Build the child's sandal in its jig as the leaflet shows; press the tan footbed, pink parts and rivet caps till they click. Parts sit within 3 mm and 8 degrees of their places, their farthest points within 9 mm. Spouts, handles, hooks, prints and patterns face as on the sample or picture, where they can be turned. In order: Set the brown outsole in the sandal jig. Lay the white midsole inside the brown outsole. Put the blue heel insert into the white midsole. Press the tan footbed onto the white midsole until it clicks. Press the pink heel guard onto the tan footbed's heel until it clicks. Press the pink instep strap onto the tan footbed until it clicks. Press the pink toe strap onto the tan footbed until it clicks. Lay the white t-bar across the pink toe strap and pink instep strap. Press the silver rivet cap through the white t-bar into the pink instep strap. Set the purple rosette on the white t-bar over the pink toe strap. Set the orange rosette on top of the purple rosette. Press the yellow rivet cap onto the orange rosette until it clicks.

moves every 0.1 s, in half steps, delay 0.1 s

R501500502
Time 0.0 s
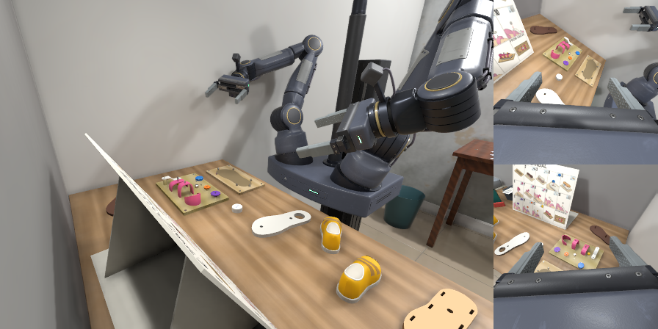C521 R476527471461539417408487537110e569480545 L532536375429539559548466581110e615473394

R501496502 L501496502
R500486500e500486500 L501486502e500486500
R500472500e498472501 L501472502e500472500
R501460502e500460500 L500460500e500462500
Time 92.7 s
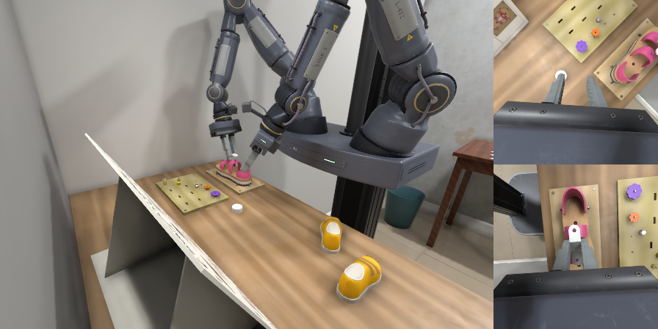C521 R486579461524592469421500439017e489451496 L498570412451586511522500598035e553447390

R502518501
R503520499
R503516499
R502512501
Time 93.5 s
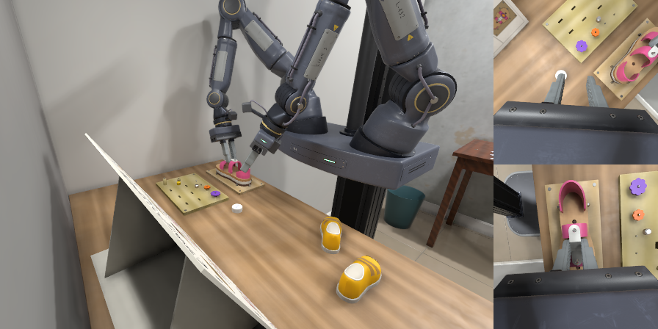C521 R486584461523592468421499439017e486455497 L498570412451586511522500598035e553447390

L486504510500510500500
L470506519500520500500
R502500501 L457510526500526500500
R504490499 L447514531499532502500
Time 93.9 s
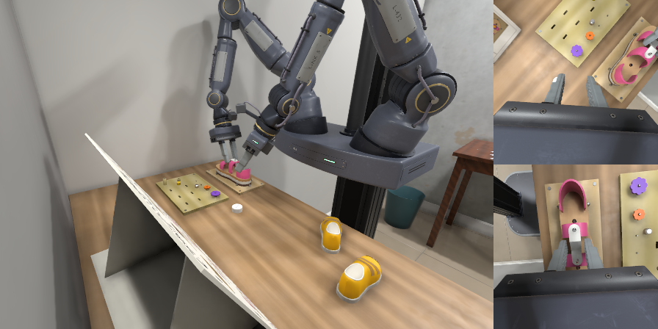C521 R485584461523592468421499439028e485455497 L492572415453587517534500594035e549451389

R504478499500502500500 L446514534499534502503
R503456499500506500500 L446514534500534500500
R501432498498510499500 L444516534500534500500
R501410498496514499500 L446516534499536502500
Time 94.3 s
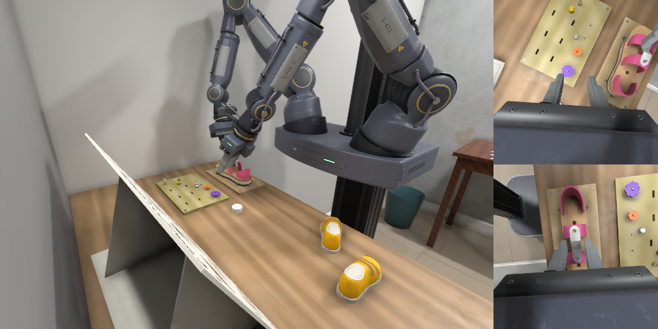C521 R485575461522592467418499443028e493448498 L479576423459587528557500582038e541459386

R501398498496518499507 L447516533499536502500
R498392499496520499500 L447518533500534500500
R498390499495520496500 L447522533500534500500
R496390499495520496500 L449526531502534501500
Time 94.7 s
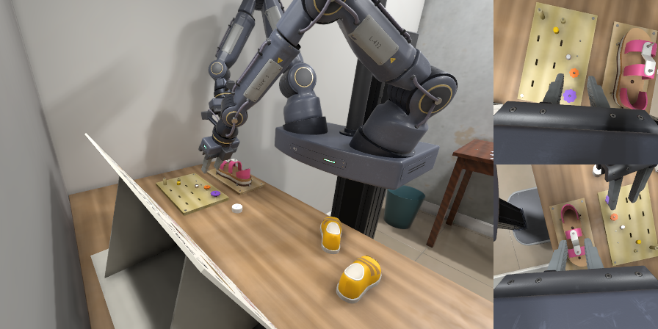C521 R485553461518590461411499455035e515436503 L467580430468587538577500564038e533471385

R494390500494520498500 L452530528502534501500
R494392500494520498500 L460534524499532502500
R491392501495520496500 L470536521499530502500
R487390502497520497500 L480530514500522500500
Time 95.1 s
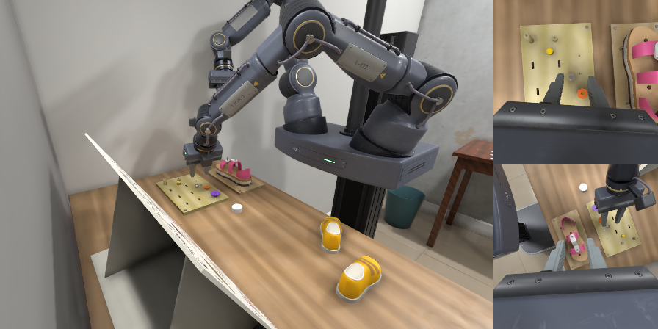C521 R483530461513589455405499469035e536433509 L458588436478587545590500543038e526487385

R484392505496520499500 L490520505500512500500
R478400507494520498500 L497508501
R474410508494518498500 L502502501501502503500
R476434509496514499500
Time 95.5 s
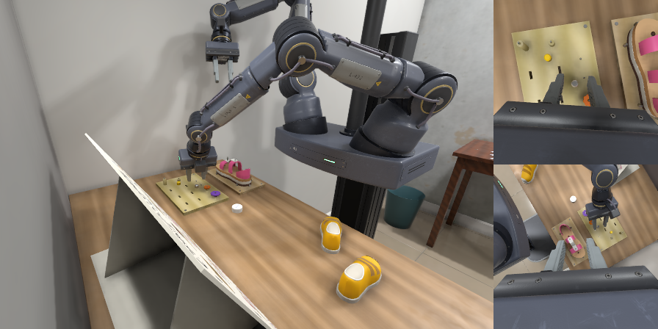C521 R478508463508587451401499483035e545433512 L456591437481587546593500538038e525492386

R481458506498508499500 L503498499500500500500
R491482501
R500494500
R503498499500500500500
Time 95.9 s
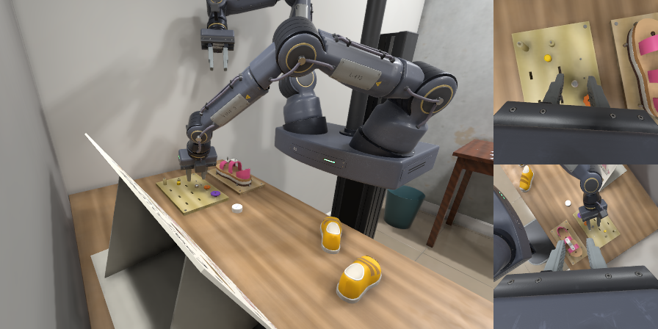C521 R475503464506587450401500487035e545433512 L456591437481587546593500538038e525492386

hold
hold
L502506501
L502514501
L502522501e496524494
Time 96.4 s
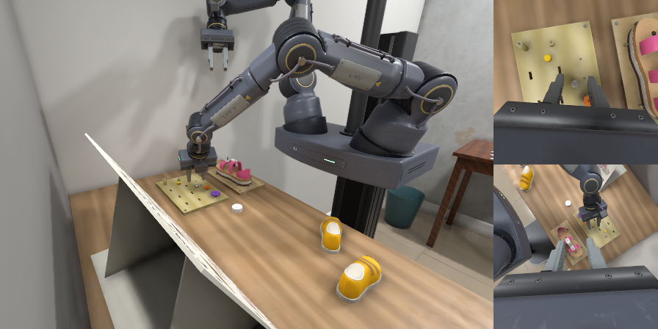C521 R475503464506587450401500487035e545433512 L456593437481587546593500538038e524493386

L503526499
L503522499
L502510501
L502504501
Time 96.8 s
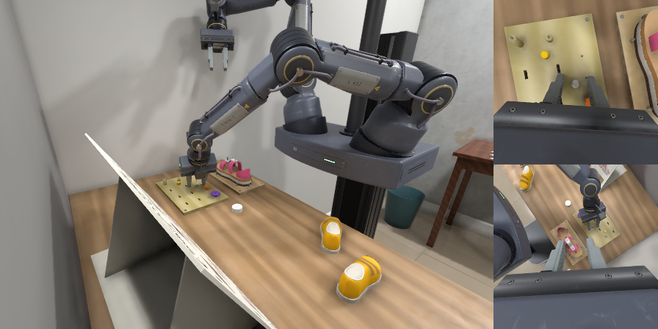C521 R475503464506587450401500487035e545433512 L456597437481587546593500538038e524497385

hold
hold
L503498499500500500462
hold
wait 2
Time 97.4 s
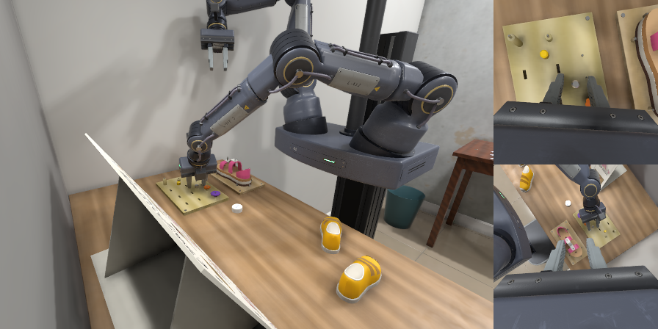C521 R475503464506587450401500487035e545433512 L456597437481587546593500538032e523497385

hold
hold
hold
hold
L504490501
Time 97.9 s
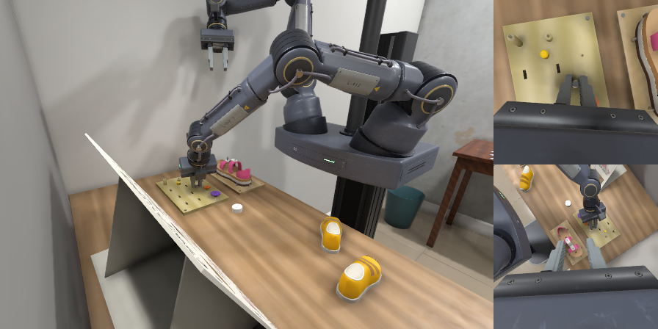C521 R475503464506587450401500487035e545433512 L456597437481587546593500538013e523497385

L504478501500498500500
L509460505500494500500
L518444510500492500500
L530430517500490500500
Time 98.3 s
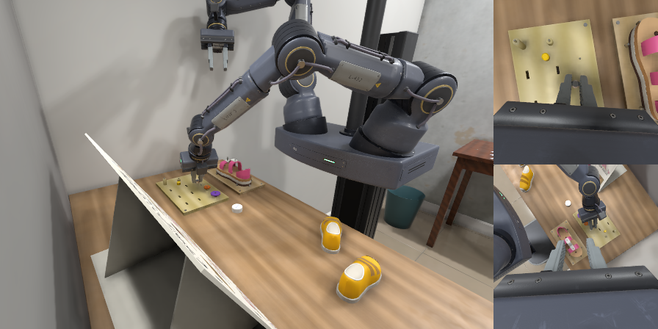C521 R475503464506587450401500487035e545433512 L458590438479587545591500541013e525489386

L544426526500488500500
L559436537500486500500
L567452544500486500500
L574468548500486500500
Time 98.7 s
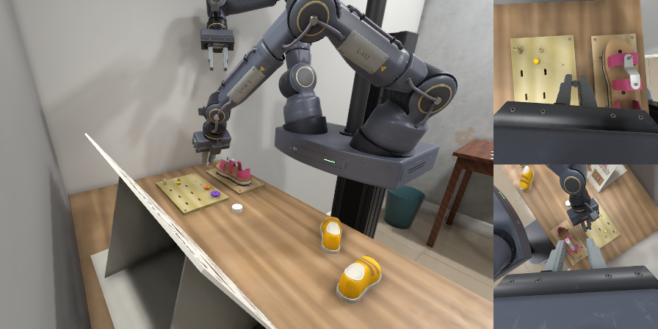C521 R475503464506587450401500487035e545433512 L469577445475587543586500550013e532471390

L580480550500486500500
L574496544500486500500
L566506541500488500500
L547512529500492500500
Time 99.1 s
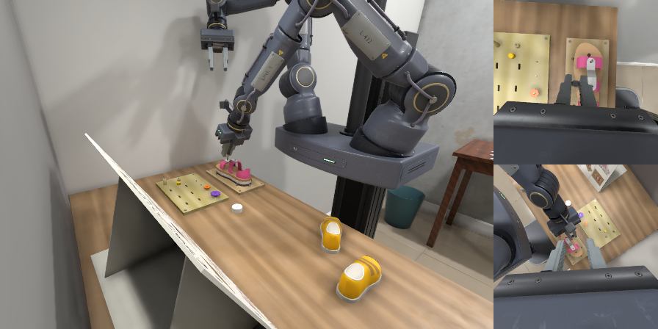C521 R475503464506587450401500487035e545433512 L484575455470587540581501559013e537462401

L530512519500494500500
L515508507
L508502503
R504498499
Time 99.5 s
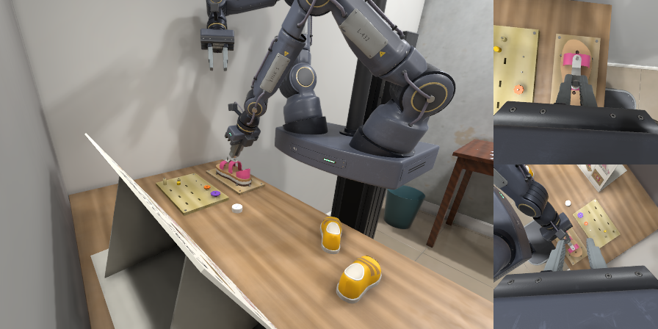C521 R475503463506587450401500487035e545433511 L488577458469587539579501561013e538461404

hold
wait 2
L503502499500502500500
L503506499
L503510499
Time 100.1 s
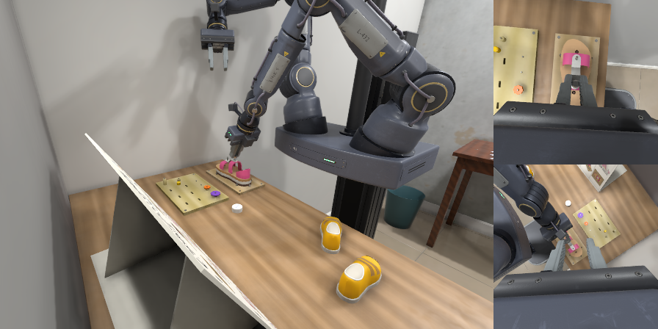C521 R475503464506587450401500487035e545433512 L488578458470587539580500560013e537462404

L503510499
L504508499
L504506499
L504504499501500498500
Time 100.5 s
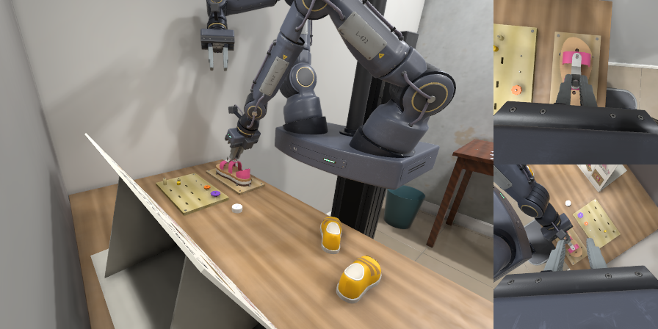C521 R475503464506587450401500487035e545433512 L488579457469587540580501560013e536463403

hold
hold
L504512499
L506522500499502497500
L508530501497502495500
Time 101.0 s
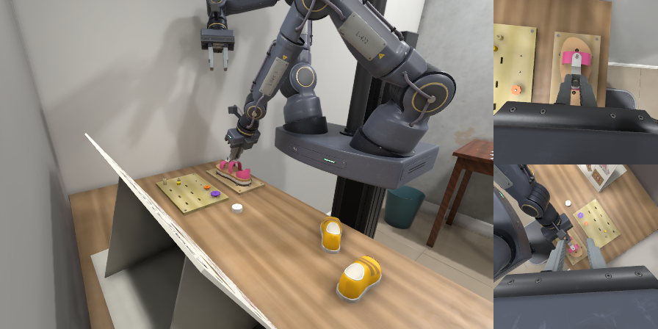C521 R475503463506587450401500487035e545433511 L488579457470586540580500560013e536463403

L509538499
L509540499497500495500
L509542499496500492500
L511542499
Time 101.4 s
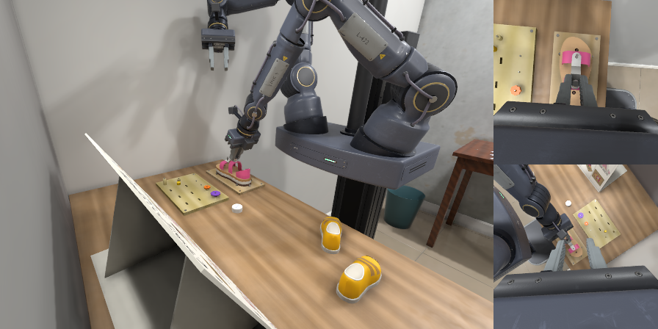C521 R475503463506587450401499487035e545433511 L488580457470586540580500560013e536464403

hold
hold
L506520500499500497500
L502502501500500500500
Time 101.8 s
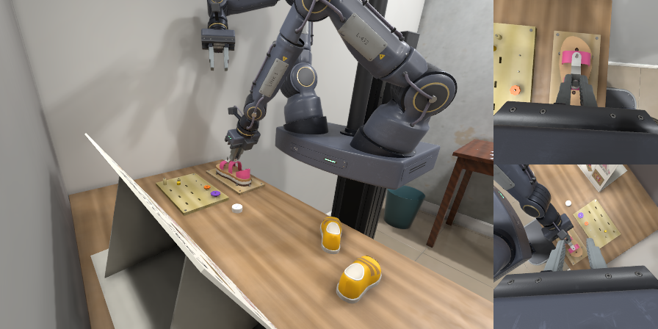C521 R475503463506587450401500487035e545433511 L488580457470587540580500560013e536464403

L502496501
L502494501
L502492501
L502492501
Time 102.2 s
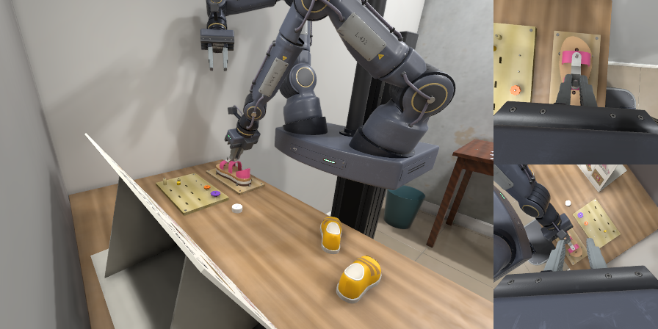C521 R475503464506587450401500487035e545433512 L488580458471587540580500560013e536463404

hold
hold
hold
L503502499
L503506499
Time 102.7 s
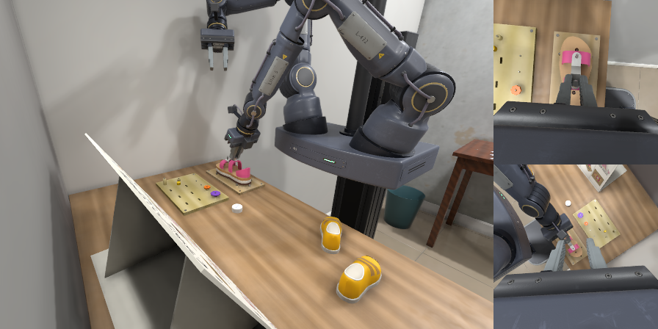C521 R475503464506587450401500487035e545433512 L488579458471587540580500560013e536463404

hold
L502498501502500501511
hold
hold
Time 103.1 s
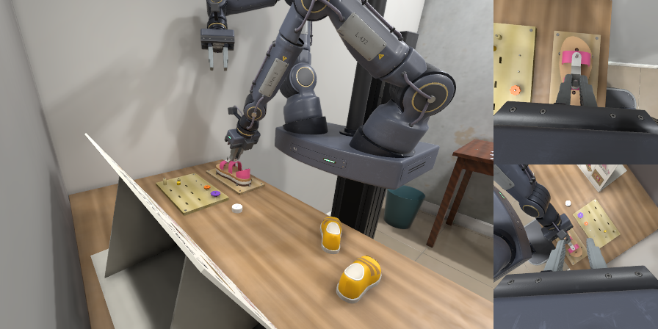C521 R475503464506587450401500487035e545433512 L488580457471587540580499560013e536464403

hold
hold
hold
L503498499
L503494499
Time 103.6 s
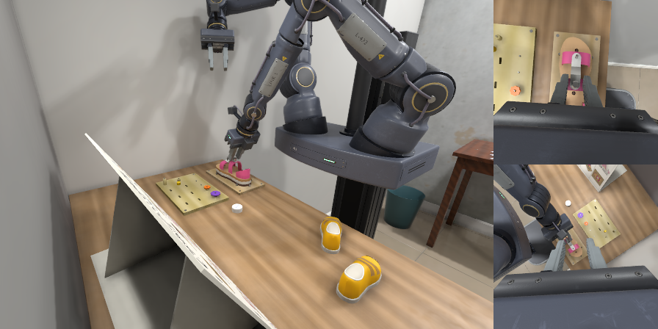C521 R475503464506587450401500487035e545433512 L488580458470587540580499560024e536464403

L503486499
L499478491
L494472479
L485482457
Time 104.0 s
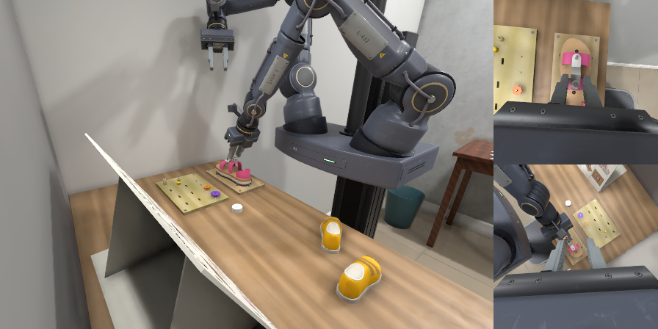C521 R475503464506587450401500487035e545433512 L487576456470587540580499560024e538461401

L479496438500500500533
L471510423
L468522415e490532425
Re501498492 L468530413e488542424
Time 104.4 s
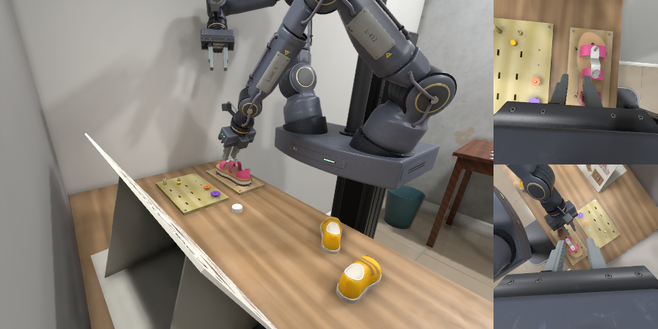C521 R475503463506587450401500487035e545433512 L482577443470587540580499560024e537465387

L469534418499500502500e490544431
L474540428
L478544440
L488536462
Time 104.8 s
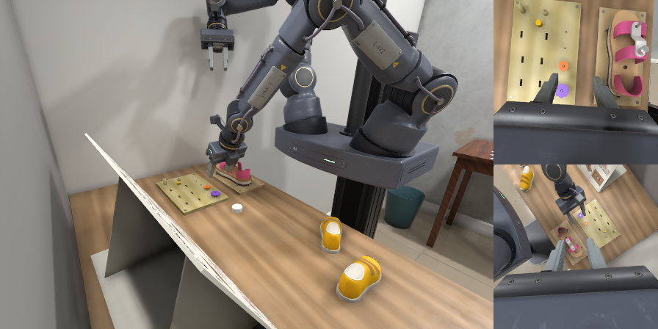C521 R475503463506587450401500487035e545432511 L475585426470587540580500560057e534475374

L494524479
L499512491
hold
L503498499
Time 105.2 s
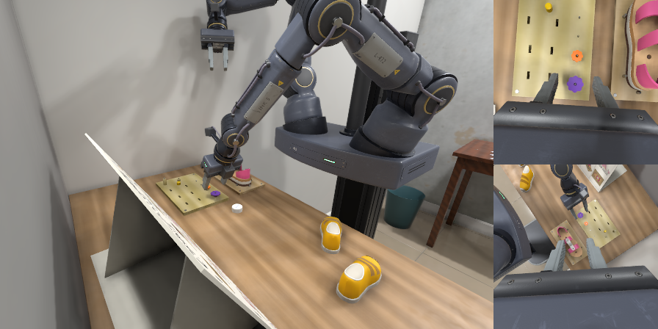C521 R475503464506587450401500487035e545432511 L474590422470586540580500560057e534478372

L503498499
L503500499
L502506501
L503514499
L503522497
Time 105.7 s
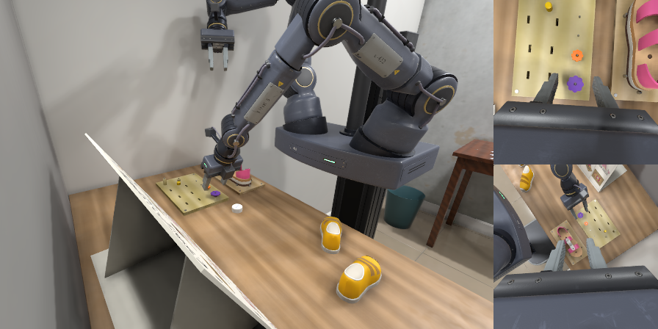C521 R475503464506587450401500487035e545432511 L474591422470587540580500560057e533479372

L505528497500498500500
L504522499
L502512501
hold
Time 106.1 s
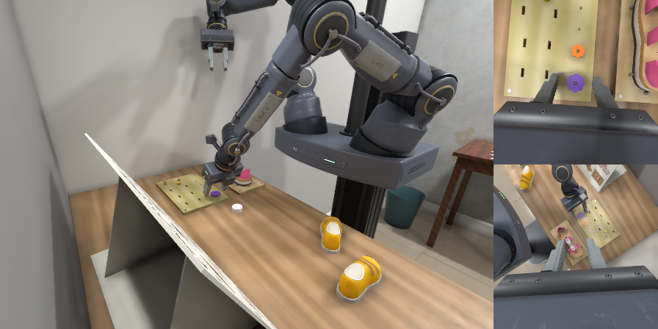C521 R475503464506587450401500487035e545432511 L474596421470587540580500561057e532483372

L503500499
L503498499499500502460
L503498499500500500460
L502498501500500500460
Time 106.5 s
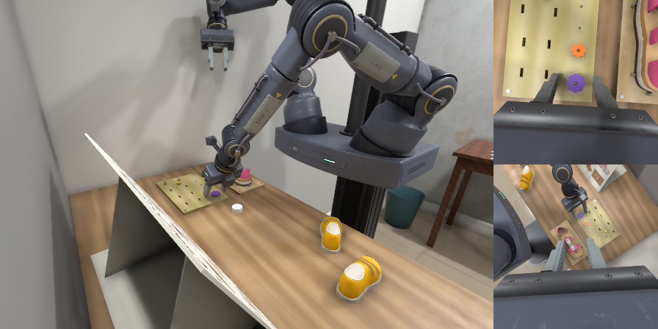C521 R475503464506587450401500487035e545432511 L474596421469587540580500561057e532483372

L500498500500500500460
L502500501500500500460
hold
hold
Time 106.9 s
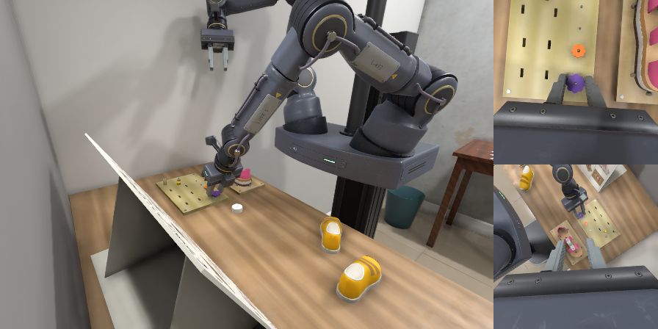C521 R475503464506587450401500487035e545432511 L474596421470587540579500561031e531483372

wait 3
L504490499
L503480503
L504460514
L506444527
L509434549
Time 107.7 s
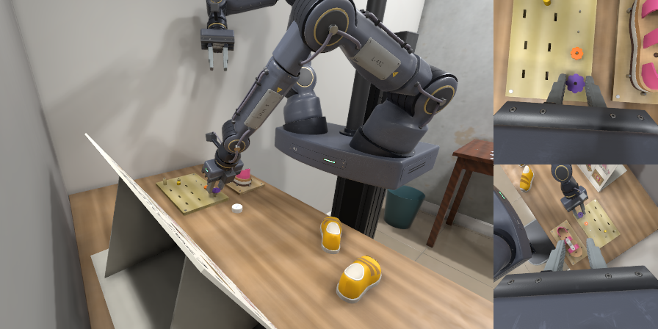C521 R475503463506587450401500487035e545432511 L474591423470587540579500561031e533476375

L512436570
L515448585
L517462594
L518478601
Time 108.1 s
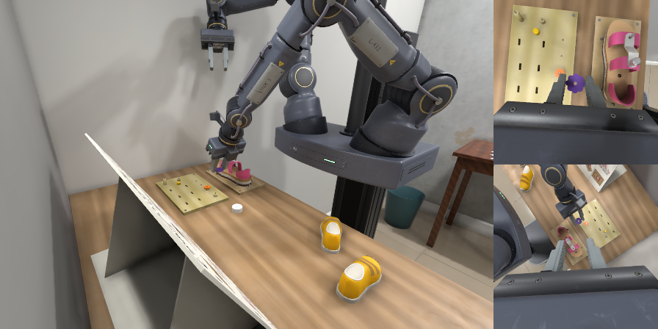C521 R475503464506587450401500487035e545432511 L477579439470587540579500561031e535466390

L517488601
L516500596
L515510585
L511514561
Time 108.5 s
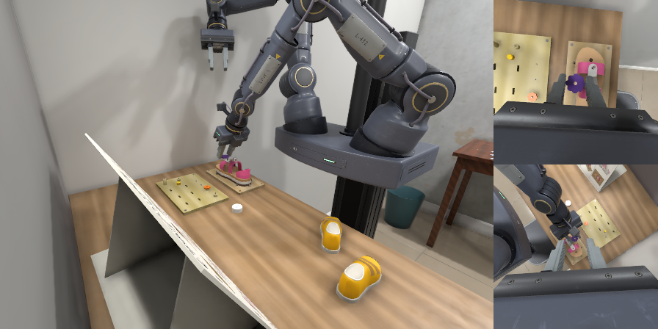C521 R475503464506587450401500487035e545432511 L480577460470587539579500561031e535465408

L510512539
L505506516
hold
L503498499
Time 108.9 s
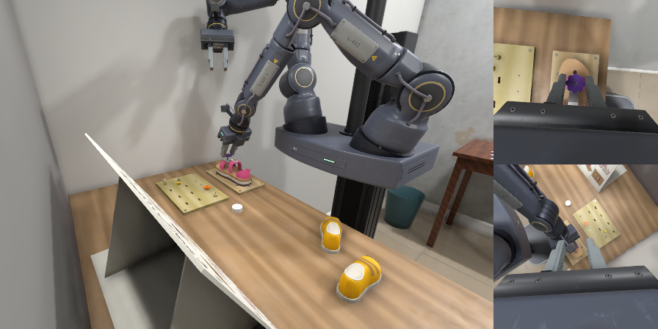C521 R475503464506587450401500487035e545432511 L481580467470587540579500561031e535467413

hold
hold
L502500501
hold
L502504501
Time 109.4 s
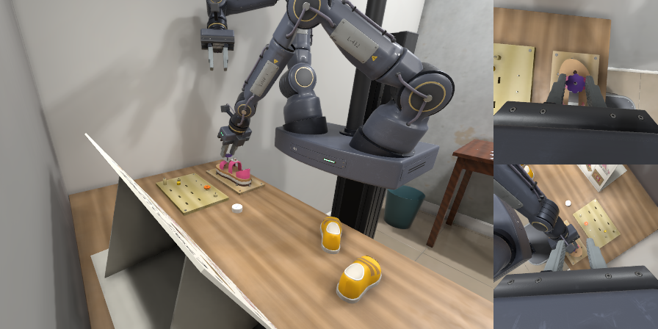C521 R475503464506587450401500487035e545432511 L481580467470587540579500561031e535467413

L503510499
L503516499
L503518499
L503514499
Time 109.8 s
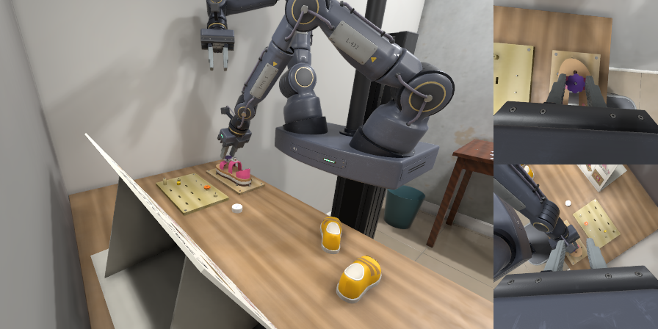C521 R475503464506587450401500487035e545432511 L481583467470587540579500561031e533469413

L503508499
hold
hold
hold
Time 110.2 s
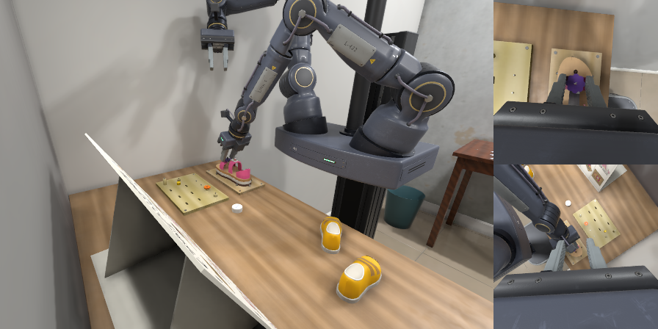C521 R475503464506587450401500487035e545432511 L481584467470587540579500561031e533470413

hold
L502500501500500500511
hold
hold
hold
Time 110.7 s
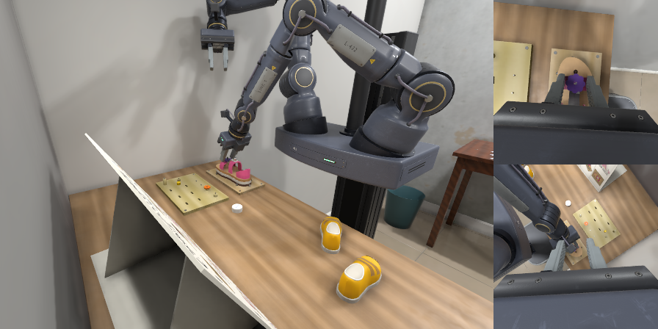C521 R475503464506587450401500487035e545432511 L481585467470587540579500561042e533470413

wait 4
L503494499
L503488499
L499480491
L494468481
